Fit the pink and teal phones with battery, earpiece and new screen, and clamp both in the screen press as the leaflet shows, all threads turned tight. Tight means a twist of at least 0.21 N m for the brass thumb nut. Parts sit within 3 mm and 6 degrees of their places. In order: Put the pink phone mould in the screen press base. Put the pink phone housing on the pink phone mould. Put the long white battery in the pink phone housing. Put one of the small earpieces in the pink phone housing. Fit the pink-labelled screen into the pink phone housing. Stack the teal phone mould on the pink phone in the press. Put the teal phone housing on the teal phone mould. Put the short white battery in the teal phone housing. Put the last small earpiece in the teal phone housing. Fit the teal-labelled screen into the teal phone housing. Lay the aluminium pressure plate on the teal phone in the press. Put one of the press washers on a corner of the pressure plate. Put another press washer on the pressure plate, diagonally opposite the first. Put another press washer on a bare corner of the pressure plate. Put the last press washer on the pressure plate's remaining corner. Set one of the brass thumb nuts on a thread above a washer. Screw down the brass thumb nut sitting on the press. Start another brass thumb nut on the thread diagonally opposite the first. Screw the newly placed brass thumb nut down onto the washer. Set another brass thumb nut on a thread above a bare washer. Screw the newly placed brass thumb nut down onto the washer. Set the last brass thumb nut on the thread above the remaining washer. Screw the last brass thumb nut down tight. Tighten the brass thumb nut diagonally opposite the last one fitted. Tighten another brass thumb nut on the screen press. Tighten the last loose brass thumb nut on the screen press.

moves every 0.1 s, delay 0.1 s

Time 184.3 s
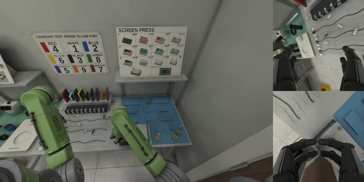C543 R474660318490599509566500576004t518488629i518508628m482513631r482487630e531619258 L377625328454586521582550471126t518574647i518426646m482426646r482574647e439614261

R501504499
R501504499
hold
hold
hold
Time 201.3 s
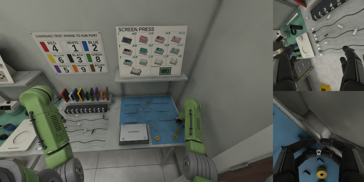C543 R588678350509599510575500434006t518488629i518510628m482513631r482487631e559621269 L377624328454586521581550471126t518574647i518426646m482426646r482574647e439613260

Rt500503499i500496498m500493497r500507497
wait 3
Rt500499502i500504503m500498500r500502500
hold
Rt500499501r500502499
R500499499m500497499r500503499
R500497499
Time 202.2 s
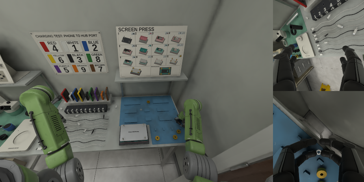C543 R588678350509599510575500434005t518489631i518511630m482513631r482487631e559621269 L377624328454586521581550471126t518574647i518426646m482426646r482574647e439613260

R500494499
R499490499m500496498r500504498
R492487496500498500500
R481485492500494500500
R467484487500490500500
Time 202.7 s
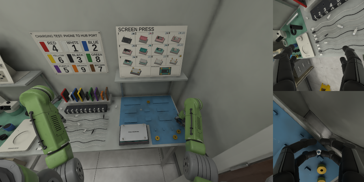C543 R585674349509599511576500435006t518489630i518511631m482513632r482488632e557619267 L377623328454586521581550471126t518574647i518426646m482426646r482574647e438613260

R454483483500487500500m500495497r500505497
R447483481499484500500
R444484480499483500500
R444486479499484501500m500494497
R444487479499484501500r500506497
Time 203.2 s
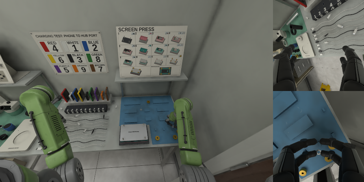C543 R560665340507599513590499457006t518489630i518511631m482513631r482488631e550618255 L377624328454586521581550471126t518574647i518426646m482426646r482574647e439613260

R443487479498483501500m500494496
R443487478498483501500r500506496
R443488478499483501500m500493496
R444488478499482501500r500507496
R448490479499482501500
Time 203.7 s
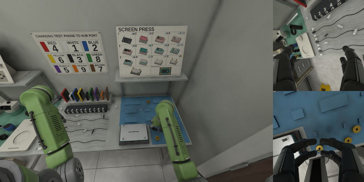C543 R530659329503599514599499486006t518489630i518511631m482512631r482487631e546615248 L377624328454586521581550471126t518574647i518426646m482426646r482574647e439613261

R455494481500484501500
R467499486500489501500m500492496r500508496
R482503492500494501500
R493505496499497501500r500508495
R498503498r500509495
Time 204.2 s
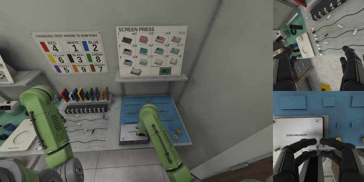C543 R513658322500599514600499507006t518489630i518511631m482512631r482487631e545616246 L377624328454586521582550471126t518574647i518426646m482426646r482574647e439613261

Rm500491495
R500500499
hold
Rm500490495r500510495
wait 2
R501502499m500490494r500511494
R501504499501500501500m500489494e501507499 Le500499500
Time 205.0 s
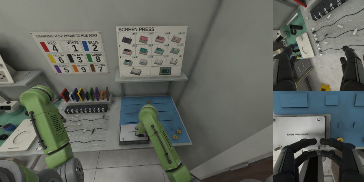C543 R512658322499599514600500507006t518489630i518511631m482512631r482487631e545616246 L377624328454586521581550471126t518574647i518426646m482426646r482574647e439613260

R501505499e501509499 Le500498500
R502504499
R501502499
Rr500512493
Rm500488493
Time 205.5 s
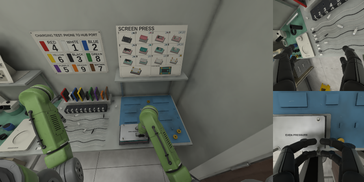C543 R512660322499599514600500507006t518489630i518511631m482513631r482487631e545618246 L377623328454586521582550471126t518574647i518426646m482426646r482574647e439612260

R501499499
hold
Rm500487493r500513493
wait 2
R501501499499500500500m500487492r500513492
R501502499r500514492
R500502499m500486492
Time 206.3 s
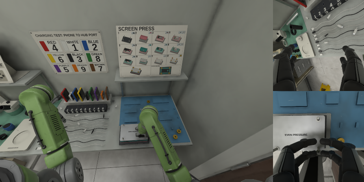C543 R513660322499599513600500507006t518489630i518511631m482513631r482487631e545617246 L377623328454586521581550471126t518574647i518426646m482426646r482574647e439612260

R500503499
R500504499r500514491
R501506499m500486491
R501507499m500485491r500515491
R501507499
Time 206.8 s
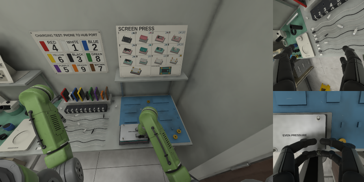C543 R513663322499599513600500507006t518489630i518511631m482513631r482488631e546619246 L377623328454586521582550471126t518574647i518426646m482426646r482574647e439612260

R501506499
R501504499m500485490
Rr500516490
R500500499m500484490
hold
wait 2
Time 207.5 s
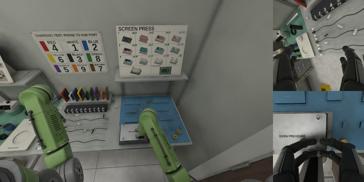C543 R512665322499599513600500507006t518489630i518511631m482513631r482487631e546619245 L377623328454586521581550471126t518574647i518426646m482426646r482574647e439612260

Rt500494500i500506500m500490491r500510491
Rt500490500i500510500m500495491r500505491
Rm500496492r500504492
Rm500498494r500502494
Rm500499496r500501496
Rm500500498r500500498
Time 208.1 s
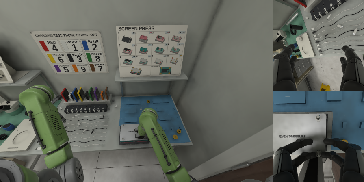C543 R512665322499599513600500507025t518479630i518520631m482514625r482486625e546619245 L377623328454586521581550471126t518574647i518426646m482426646r482574647e439612260

Rm500501500r500499500
Rm500502502r500498502
Rm500505504r500495504
Rm500506505r500494505
Rm500505504r500495504
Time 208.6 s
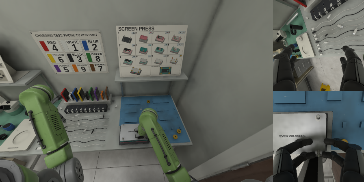C543 R512665322499599513600500507026t518479630i518521631m482518628r482482628e546619245 L377623328454586521582550471126t518574647i518426646m482426646r482574647e439612260

hold
hold
R501494499
R501488501501499500500
R500484511502496500500
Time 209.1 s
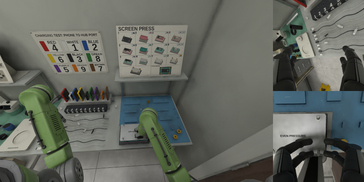C543 R513663322498599514600500508026t518479630i518521631m482520630r482480630e546619246 L377623328454586521581550471126t518574647i518426646m482426646r482574647e439612260

R498484523502493500500
R496490539504489500500
R495497551506485501500
R495502557507482502500
R495505558507481503500
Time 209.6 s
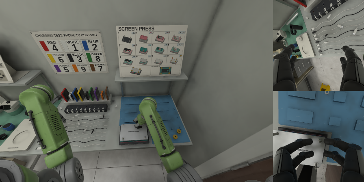C543 R510659344494598520596500530026t518479630i518521631m482520630r482480630e540618262 L377623328454586521581550471126t518574647i518426646m482426646r482574647e439612260

R494508557508480503500
R494510557508479503500
R494513557508479504500
R495514556507479505500
R496516549506481504500
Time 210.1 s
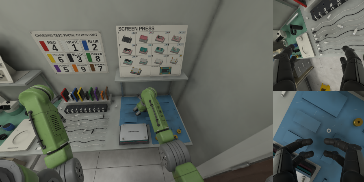C543 R506665374479595524578501563026t518479630i518521631m482520630r482480630e538616285 L377623328454586521581550471126t518574647i518426646m482426646r482574647e439612260

R498516540506484503500
R499514525504490502500
R500510511503495502500
R500506502
hold
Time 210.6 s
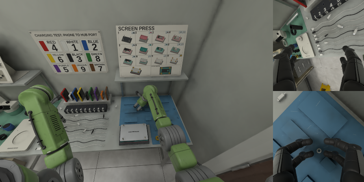C543 R505672386472593524567500575026t518479630i518521631m482520630r482480630e538614295 L377623327454586521581550471126t518574647i518426646m482426646r482574647e439612259

R501500499
hold
hold
R501502499
R501505499
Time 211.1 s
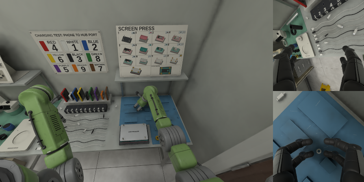C543 R505672386472593525567500575026t518479630i518521631m482520630r482480630e538614295 L377623328454586521582550471126t518574647i518426646m482426646r482574647e439612260

R501508499
R501508499
R500507499500500500500
R500505499
R501502499
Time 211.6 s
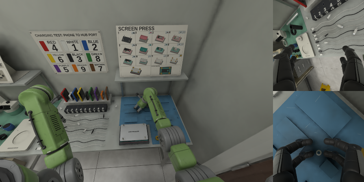C543 R505676386472593525567500575026t518479630i518521631m482520630r482480630e538615295 L377623328454586521582550471126t518574647i518426646m482426646r482574647e439612260

R501501499
Rm500501501r500499501
hold
Rt500504500i500497500m500498501r500502501
Rt500506500i500495500m500496501r500508501
Rt500505500i500495500m500495500r500505500
Rt500503500i500495500m500495500r500505500
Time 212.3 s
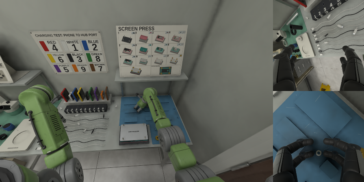C543 R505676387472593525567500575018t518483630i518518631m482518631r482483631e538615295 L377623328454586521582550471126t518574647i518426646m482426646r482574647e439612260

Rt500502500i500495500m500495500r500505500
Rt500502500i500495500m500495500
Rt500503500
Rt500501500i500499500m500499500r500501500
Rt500500499i500497498m500497498r500503498
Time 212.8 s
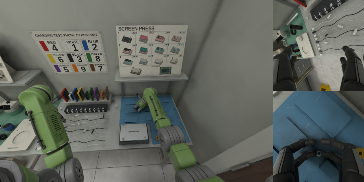C543 R505676387472593525567500575008t518487631i518511631m482513631r482487631e538615295 L377623328454586521582550471126t518574647i518426646m482426646r482574647e439612260

Rt500501498i500496497m500495497r500505497
hold
Rt500502499i500496499m500494498r500506498
Ri500498500
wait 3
R501499499
R501496499
R501493499
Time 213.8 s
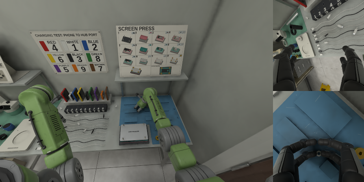C543 R505676386472593525567500575001t518489629i518506628m482513631r482487631e538615295 L377623328454586521582550471126t518574647i518426646m482426646r482574647e439612260

R499489497500499500500r500506497
R494486490500495500500
R488483482500491500500
R480482471500486500500
R472481462500482500500t500500502i500505502m500498500r500502500
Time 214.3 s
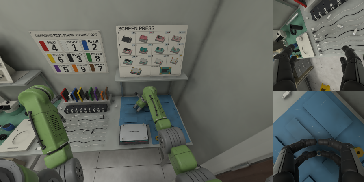C543 R501670381470593523560500580001t518489629i518506628m482513631r482488631e537615290 L377623328454586521582550471126t518574647i518426646m482426646r482574647e439612260

R469481457500480500500m500497500
R468482456499479500500i500504502
R467483455498479500500m500497499
R468484454499479500500m500497498r500503498
R469484454499478500500
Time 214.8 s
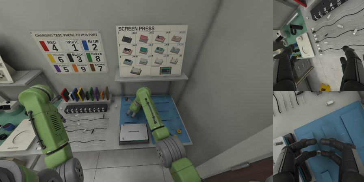C543 R485660359465593511528499596006t518489631i518511630m482512632r482487632e533616280 L377623328454586521582550471126t518574647i518426646m482426646r482574647e439612260

R471484454499478500500m500496498
R474488459499481501500r500504498
R480494466498484501500
R488500479498490500500m500495498
R495503490499495500500m500495497r500505497
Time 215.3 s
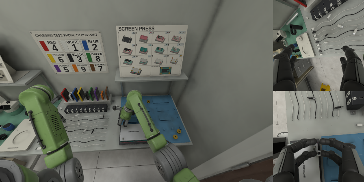C543 R472655339463593499495499600006t518489631i518511630m482512631r482487631e530615273 L377623328454586521582550471126t518574647i518426646m482426646r482574647e439612260

R498503496
hold
R501500499m500494497r500506497
hold
hold
Rm500494496r500507497
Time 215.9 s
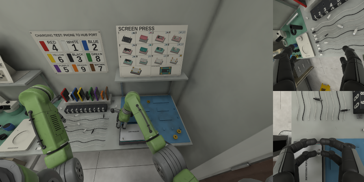C543 R471656337463593497493500600006t518489631i518511630m482512631r482487631e530615273 L377623328454586521582550471126t518574647i518426646m482426646r482574647e439612260

Rm500493496
Rr500507496
hold
R501500499m500493496r500508495
R501501499
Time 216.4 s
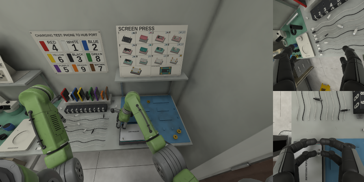C543 R471656337463593497493500600006t518489631i518511630m482512631r482487631e530615273 L377623328454586521582550471126t518574647i518426646m482426646r482574647e439612260

R501503499m500492496
R501504499r500509495
R501504499m500492495
R501502499
Rm500491495
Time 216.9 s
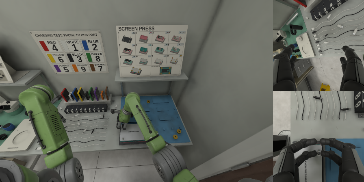C543 R471658337463593497493500600006t518489631i518511630m482512631r482487631e530616273 L377623328454586521582550471126t518574647i518426646m482426646r482574647e439612260

Rr500510494
hold
Rm500490495
hold
Rr500511494
R501500499500499501500m500490494
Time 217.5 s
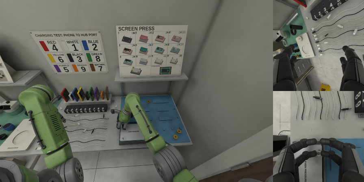C543 R471658337463593497493500600006t518489631i518511630m482513631r482488631e530616273 L377623328454586521582550471126t518574647i518426646m482426646r482574647e439612260

Rm500489494
R501501499r500511493
R501502499
R501503499r500512493
R501504499m500488493
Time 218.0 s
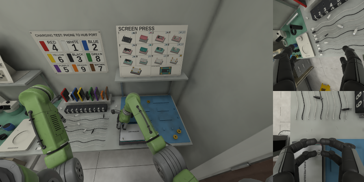C543 R471659337462592497492500600006t518489631i518511630m482513631r482488631e531616273 L377623328454586521582550471126t518574647i518426646m482426646r482574647e439612260

R501506499
R501508499
R501507499
R501506499m500487492r500513492
hold
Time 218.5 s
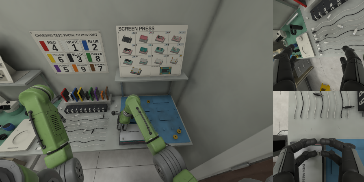C543 R471663337462593497492500600006t518489631i518511630m482513631r482488631e531618272 L377623328454586521582550471126t518574647i518426646m482426646r482574647e439612260

hold
Rm500486492
hold
Rt500497500i500503500m500489492r500511492
Rt500491500i500509500m500495493r500504493
Rt500491500i500510500m500498493r500501493
Rm500500494r500500494
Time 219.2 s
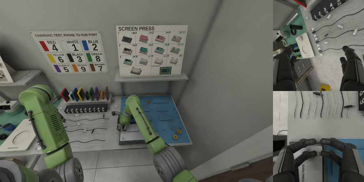C543 R471663337462592497492500600016t518483631i518515630m482513629r482487629e531618272 L377623328454586521582550471126t518574647i518426646m482426646r482574647e439612260

Rm500501496r500499497
Rt500499500m500502499r500498499
Rm500503501r500497501
Rm500506504r500495504
Rm500506505r500495505
